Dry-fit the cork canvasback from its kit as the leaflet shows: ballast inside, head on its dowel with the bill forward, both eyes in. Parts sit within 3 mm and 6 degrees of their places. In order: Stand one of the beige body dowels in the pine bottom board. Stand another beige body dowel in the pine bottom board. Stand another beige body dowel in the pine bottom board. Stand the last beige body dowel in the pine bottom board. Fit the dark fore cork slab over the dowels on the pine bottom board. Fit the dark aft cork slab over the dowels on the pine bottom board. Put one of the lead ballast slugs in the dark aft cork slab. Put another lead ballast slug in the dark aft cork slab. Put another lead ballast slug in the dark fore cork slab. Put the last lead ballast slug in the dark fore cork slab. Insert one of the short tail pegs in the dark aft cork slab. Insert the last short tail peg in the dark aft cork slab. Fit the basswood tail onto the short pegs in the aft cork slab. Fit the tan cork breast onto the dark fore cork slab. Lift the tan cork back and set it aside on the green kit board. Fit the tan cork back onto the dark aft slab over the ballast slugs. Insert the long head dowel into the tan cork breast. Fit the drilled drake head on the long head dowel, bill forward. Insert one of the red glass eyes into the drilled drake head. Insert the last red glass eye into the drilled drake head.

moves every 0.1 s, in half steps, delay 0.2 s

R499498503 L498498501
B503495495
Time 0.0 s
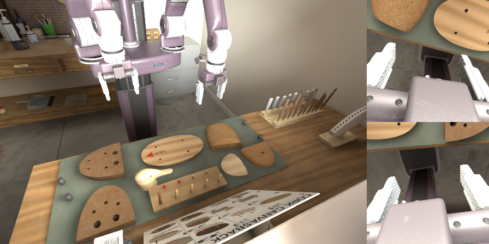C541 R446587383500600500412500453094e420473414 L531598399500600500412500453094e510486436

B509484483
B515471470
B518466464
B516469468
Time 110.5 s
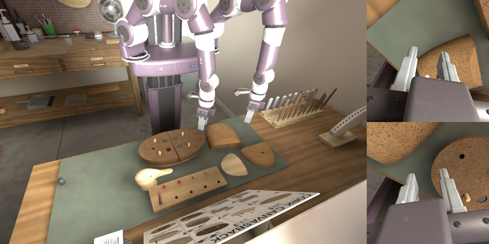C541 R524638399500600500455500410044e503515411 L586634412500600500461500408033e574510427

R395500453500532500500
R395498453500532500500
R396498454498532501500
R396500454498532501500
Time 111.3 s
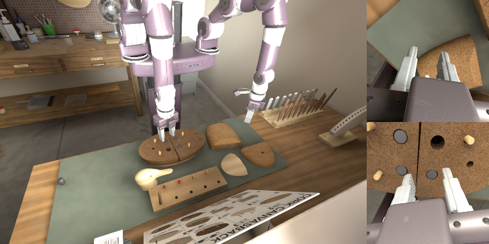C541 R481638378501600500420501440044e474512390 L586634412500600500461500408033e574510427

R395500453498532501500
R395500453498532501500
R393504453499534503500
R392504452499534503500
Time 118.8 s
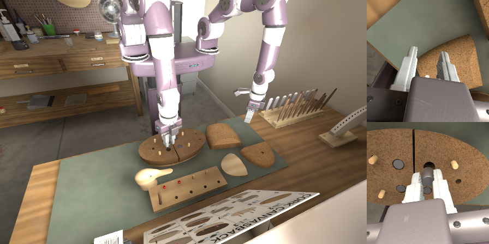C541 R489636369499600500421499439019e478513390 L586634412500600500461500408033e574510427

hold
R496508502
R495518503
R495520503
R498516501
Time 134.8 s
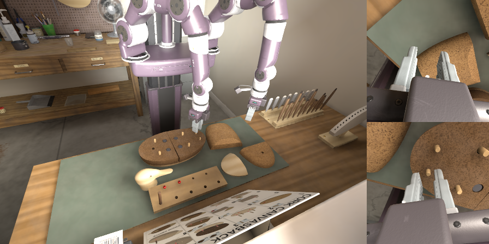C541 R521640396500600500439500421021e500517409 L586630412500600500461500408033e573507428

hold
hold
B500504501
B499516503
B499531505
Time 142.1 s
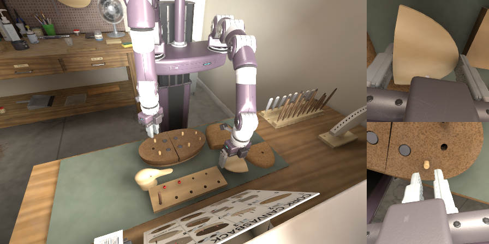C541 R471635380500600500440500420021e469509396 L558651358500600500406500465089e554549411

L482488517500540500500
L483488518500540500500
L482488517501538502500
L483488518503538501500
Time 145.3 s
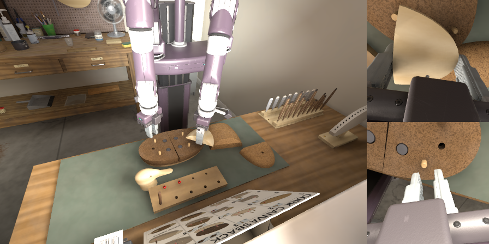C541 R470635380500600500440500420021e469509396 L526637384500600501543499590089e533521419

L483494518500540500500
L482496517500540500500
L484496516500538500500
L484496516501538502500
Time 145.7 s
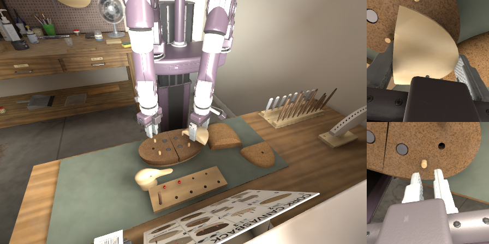C541 R470635380500600500440500420021e469509396 L522637387501600501567499574089e530519420

L484494518501538502500
L483496518500538500500
L484500516500536500500
L489510513500526500500
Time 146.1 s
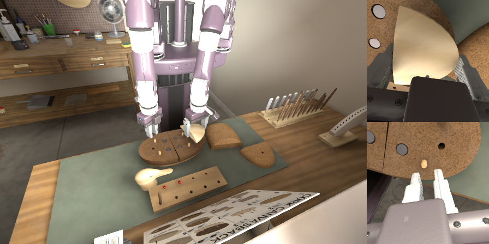C541 R470635380500600500440500420021e469509396 L518636390501600501585499552089e527518422

L492518511498514501500
L497514506
hold
L501498502
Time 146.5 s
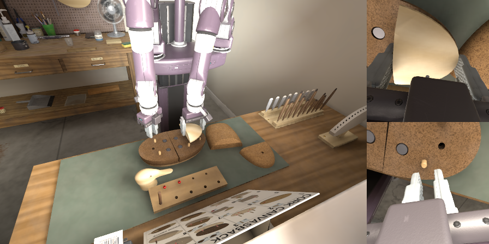C541 R470635380500600500440500420021e469509396 L516639392501600501592499540089e526520422

L501498502500500500500
hold
L504498503
L518498504
L536500503499500503500
L548500504
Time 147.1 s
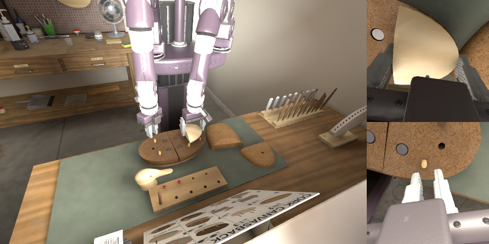C541 R470635380500600500440500420021e469509396 L517639392501600501592499540089e526520422

L550502505501500502500
L540508503
L527514504
L513514502
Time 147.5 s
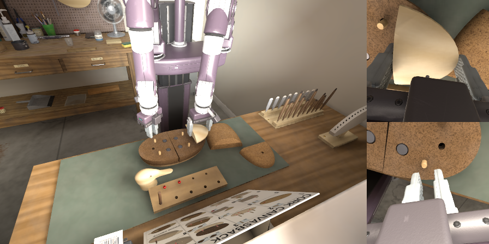C541 R470635380500600500440500420021e469509396 L526640392499600501592500540089e533520420

L505512502
L501510502
L501508502498500501500
hold
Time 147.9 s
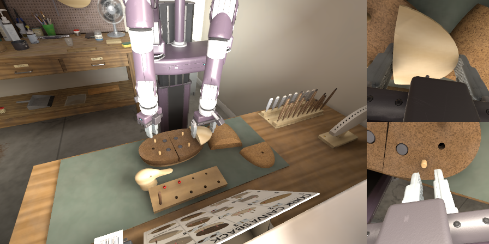C541 R470635380500600500440500420021e469509396 L529643392500600501592500540089e534523419

L502500504
hold
hold
L502500499500504500500
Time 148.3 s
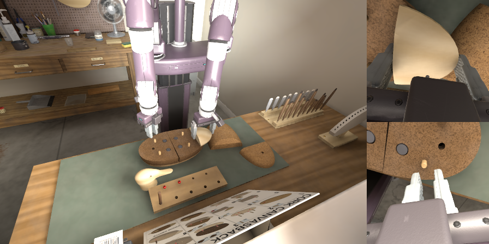C541 R470635380500600500440500420021e469509396 L529644392499600501592501540089e534523419

L503502496500506500500
L502504499
L502506499
hold
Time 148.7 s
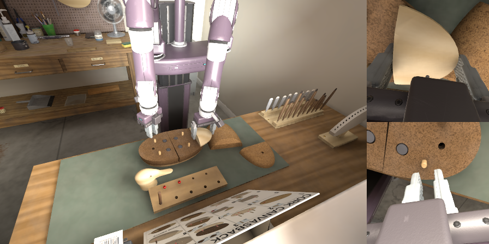C541 R470635380500600500440500420021e469509396 L529645391499600501593500538089e534524418

L502502499
hold
hold
L500502500500500500510
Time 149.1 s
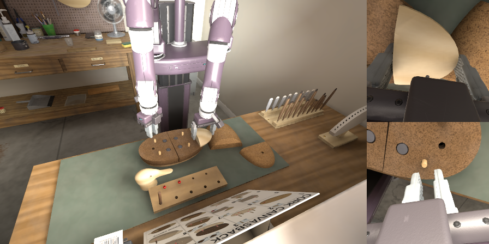C541 R470634380500600500440500420021e469509395 L529645391499600501593501538089e534525418

hold
hold
hold
hold
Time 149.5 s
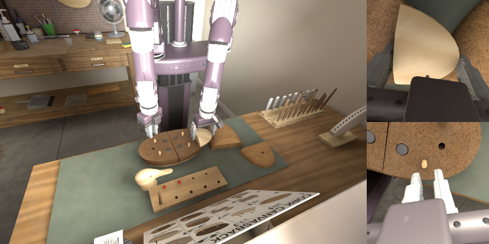C541 R470635380500600500440500420021e469509395 L529646391499600500593501537094e535525418

hold
R527498499500496500479 L501480502
R555496497499492498500 L501456502
R576496497499490498500 L505444502
R585496497501490497500 L514446504500498500500
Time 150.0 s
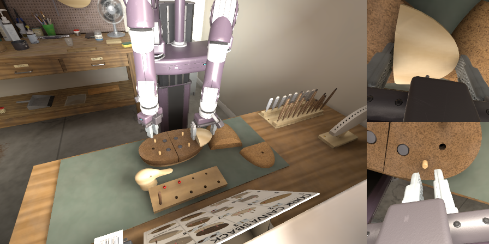C541 R474635379500600500442500419000e473509396 L529643391499600500593501537094e535521419

R588496495501488497500 L542462502499484498500
R588498495501488497500 L570482499499470498460
R590498494501488497500 L585494497497462499460
R589498493500488496500 L588498498496462497460
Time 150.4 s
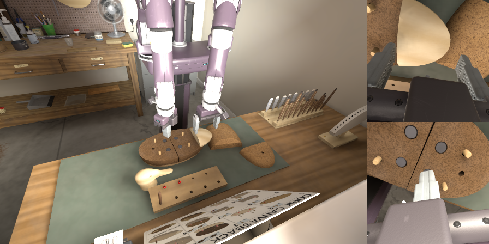C541 R491634378501600500449501414000e485510397 L535634391500600500590501544094e541514421

R588496495500488496500 L586498499497462495482
R588496495500488496500 L586498499497462495500
R587498496501488497500 L586498499497462495500
R587498493501488497500 L586498499498462496500
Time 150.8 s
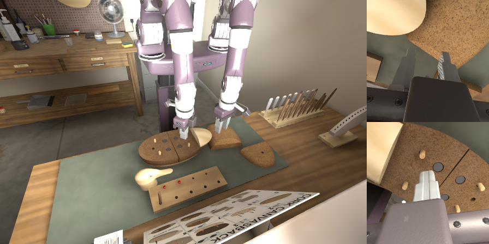C541 R510634377503600501456502410000e496512399 L553633390501600498574501568036e552513421

R589498493500488496500 L588498498498460496500
R588498495500488496500 L588500498497460495500
R587496496502488495500 L588498498497462495500
R586496494503488496500 L586498499499462494500
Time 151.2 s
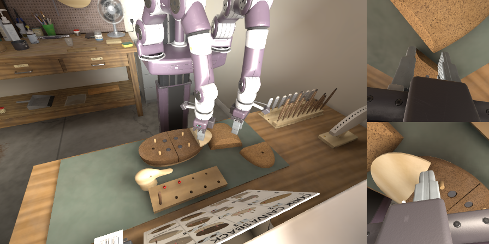C541 R529634375504600502464503407000e506516402 L572633390504600497551501586036e564514422

R586498494501488497500 L586498499499462494500
R587498493500488496500 L586500499499462494500
R587498493500488496500 L588498498499462494500
R584498495501488497500 L586498499499462494500
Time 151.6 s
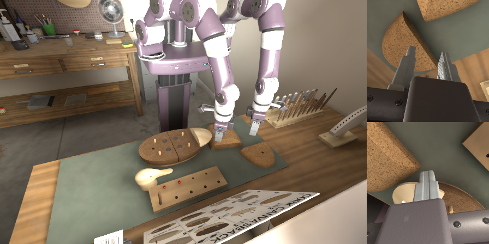C541 R545634374505600503472504404000e512521403 L588633389507600497529500596036e572515423

R579498494501490497500 L585496497499462494500
R572496495501490497500 L583498498502462495500
R557498496500492496500 L574498498502466495500
R541498496500494496500 L557498501500474496500
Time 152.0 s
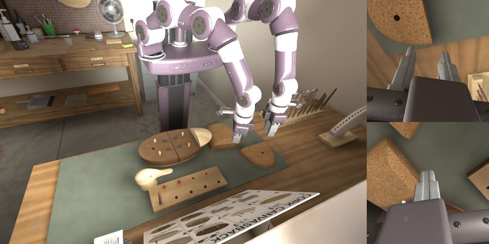C541 R565634373506600504481505402000e521532404 L609633389511599500498500600036e584520425

R520498498 L532496501500486496500
R504498503
hold
R497498499500500500500
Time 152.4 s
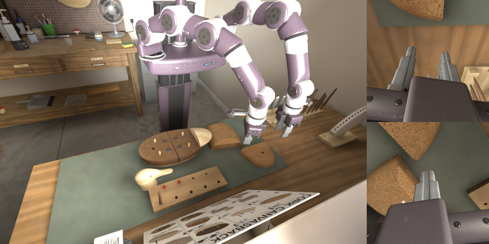C541 R573634372507600505485506401000e523536405 L619633389513599503482500598036e587523426

R497498499
hold
hold
hold
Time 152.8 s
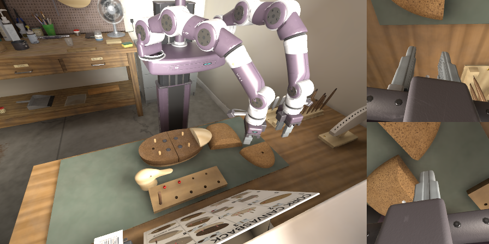C541 R573634372507600505485506401000e524537405 L619633389513599503482500598036e587523426

L496498500
R494498501 L493498499
hold
hold
hold
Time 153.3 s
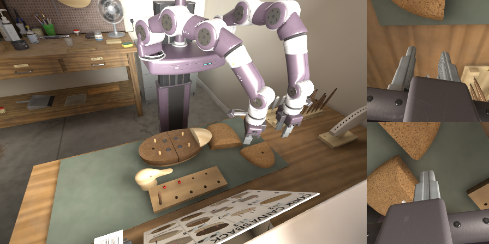C541 R572634372507600505485506401000e523536405 L619633388513599503482500598036e587523426

R499526503 L496526500
R501556502 L496554500
R501572502500502500500 L497570499498502501500
R502574499 L496572497
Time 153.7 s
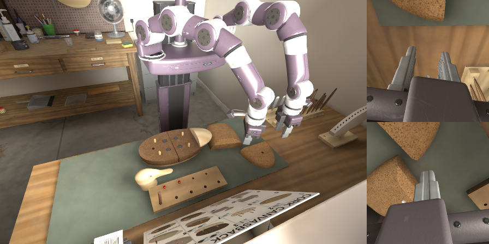C541 R572638372507600505485506401000e524542404 L618637388513599503482499598036e588528424

R501568502499502498500 L496566500499502498500
R497558504 L496556502499502498500
R499542503 L495542503
R499532503 L492530502
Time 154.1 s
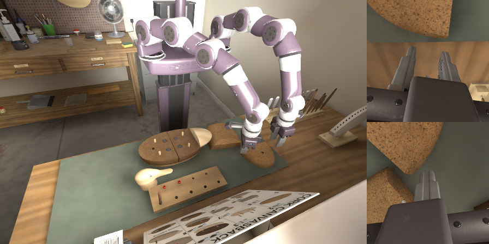C541 R573653372507600505483506402000e524556404 L619652388513599502484500599036e589541423

R505516504 L490514499
R507506508 L489504497
R511500508 L485498497
R511500508 L482498496
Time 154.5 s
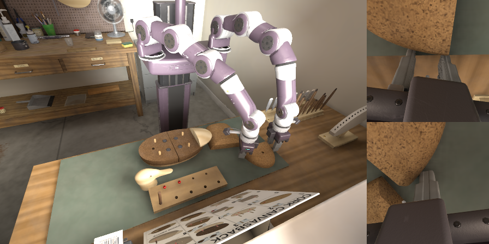C541 R574658372507600505483506402000e524563405 L618657388514599502484500599036e588545422

R511500508
L482500496
hold
hold
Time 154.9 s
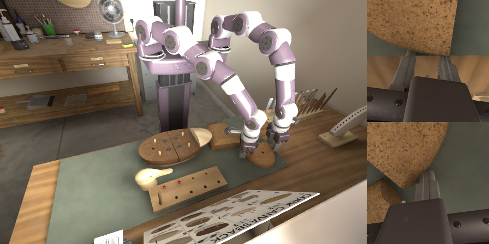C541 R574658372506600504483505402000e524564405 L618657388515599503484500599036e587545422

R510492506 L482494496
R510486506 L482490496
R513476507 L485482497
R513470507 L486478499
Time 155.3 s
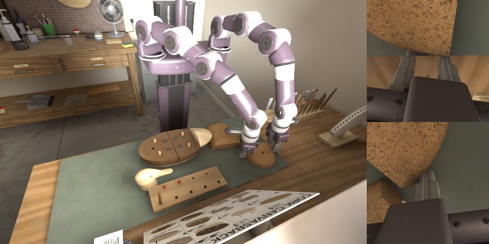C541 R574658372505600504483505402000e524563405 L617657388516599503484500599036e587544422

R514476508 L486484499
hold
hold
hold
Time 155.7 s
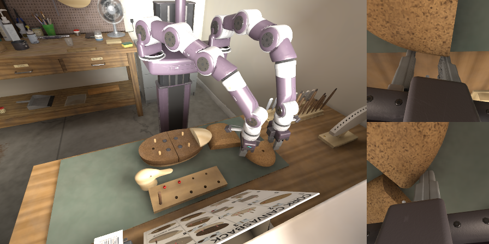C541 R574655373505600504483505402000e525559405 L617654388515599503484500599036e587541422

hold
hold
B500499500
B500497500
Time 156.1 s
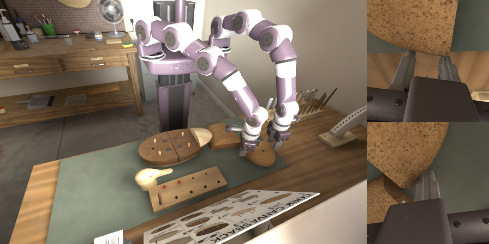C541 R574655373505600504483505402000e525559405 L617654388515599503485500599036e587542422

B500494500
B501493500
L484494495 B501492500
B501491500
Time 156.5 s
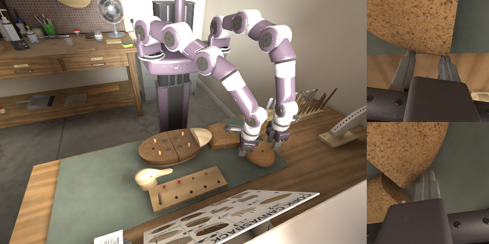C541 R572655372505600504483505402000e523559404 L615654387515599503484500599036e585542421

B500490500
B500490500
B501490500
B501490500
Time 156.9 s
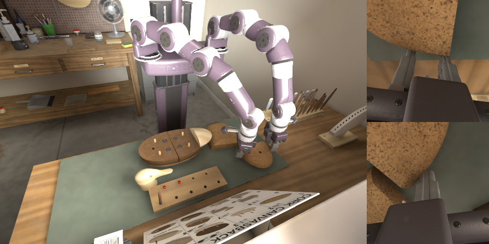C541 R568655370504600504483505402000e520559403 L612654385515599503485499599036e582541419

B500491500
B500492500
B501494500
B500496500
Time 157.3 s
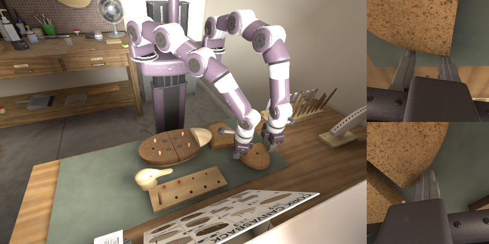C541 R565655368505600504483505402000e516559401 L608654383515599503485499599036e578541417

hold
hold
hold
hold
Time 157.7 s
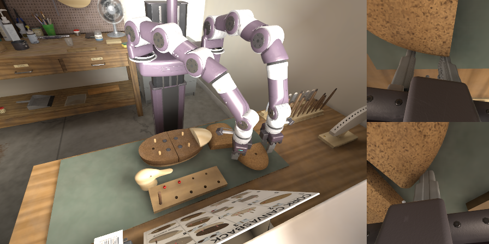C541 R564655368505600504483505402000e515559400 L607654383515599503485499599036e577541417

hold
R507480505501502493500 L479486495497502504500
R498470508501504493500 L473474492497506504500
R480462513501512493500 L457466487498514505500
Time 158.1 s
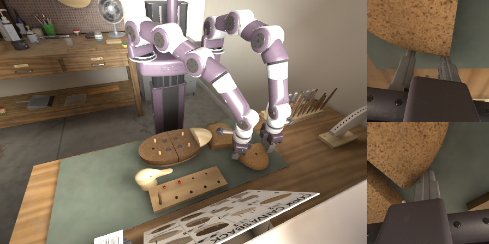C541 R563654368505600504482505402000e515557400 L607653383515599503485500599036e577540417

R462460518501520493500 L438464482498522505500
R447454520501528493500 L424460477498526505500
R439450522502532495500 L415458473498530505500
R437450523502532495500 L411458473498532505500
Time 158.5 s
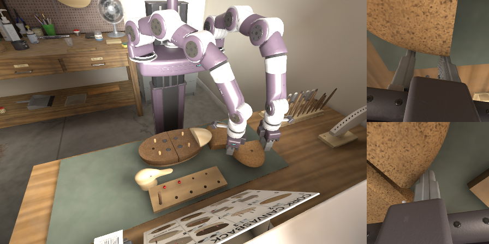C541 R553648371506600503469505405000e512540400 L598646379516599500500500600037e571533416

R438450520500532496500 L409458474498532505500
R440452519500532496500 L407458475501530506500
R442452518500532496500 L405460476501530506500
R439454517499532494500 L401462476499530507500
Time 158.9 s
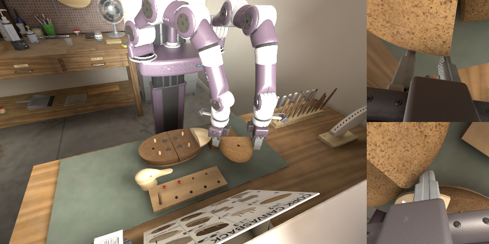C541 R537639375506600501448504415000e505523401 L583638373516599497523499597037e561525414

R438460516499532494500 L397468478499530507500
R437468514499532494500 L394476480501530506500
R436476512499532494500 L392484481501530506500
R441484509497532495500 L395492482501530506500
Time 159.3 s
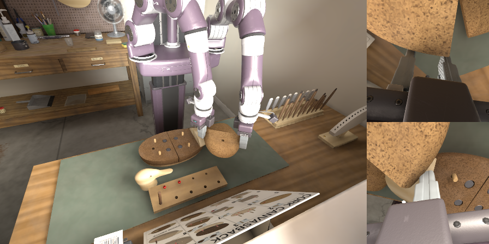C541 R520632380507600500430505429000e496512402 L565631367514599493546499589037e549520413

R446488509498532496500 L397496483501530506500
R449490507498532496500 L399498486501530506500
R449492507495532496500 L399498486503530505500
R453492505495532496500 L399498489503530505500
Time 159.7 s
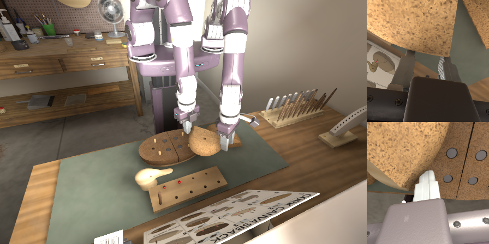C541 R505631384506600499415505448000e488507402 L545630361512599490565499576037e538520412

R452490503495532496500 L397498490503530505500
R451490502495532496500 L398500492503530505500
R453490501494532497500 L399500494503530505500
R454492500494532497500 L398500496503530505500
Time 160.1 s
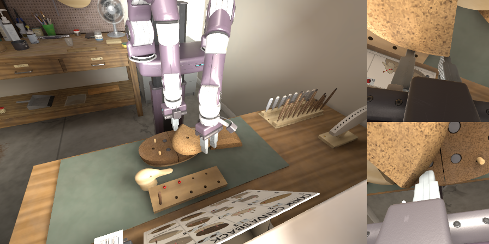C541 R492631387506600498405505469000e479506404 L526629356510599488581499558037e527524412

R453492498494532497500 L398500496503530505500
R454492495495532498500 L396500497503530505500
R454492495495532498500 L395500500505530504500
R455492493494532497500 L399502502505528504500
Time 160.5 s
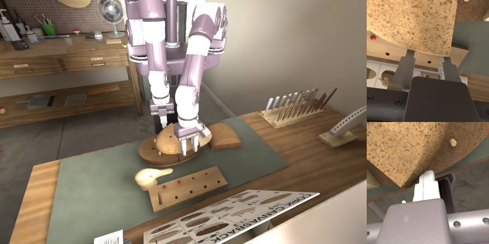C541 R480630390505600496400505492000e471505407 L506629352507599485593499538037e517529413

R459494491492530498500 L407504505505526504500
R473504487493520499500 L435514510505518504500
R490516485493510499500 L464524513505508504500
R501512481 L485520515
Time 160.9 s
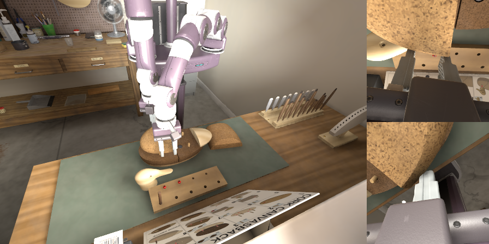C541 R470631392505600496401505511000e464506409 L489630349504599485598499519037e509538413

hold
R507492483
L496502518
R507494483 L496504518
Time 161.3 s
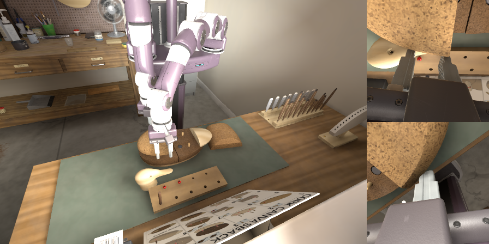C541 R470634392504600496401505513000e463508409 L487632349503599484598500518037e508540413

R507504483494500501500 L496516518506500503500
R508514485 L494528519507500505500
R507520487495502503500 L495536521508498507500
R507520487493502504500 L495532521507498508500
